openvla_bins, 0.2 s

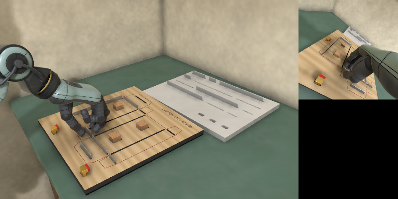R -162 73 735, 9 86 51, 82 -35 45, 17, tips 19 38 148, 30 74 150, 8 74 150, -13 49 75. Base. Camera 447, -5 -87 -48

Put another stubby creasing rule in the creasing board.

128 119 123 128 128 128 50 128 127 129 128 128 128 128 128 128 128 128 129 128 128 128
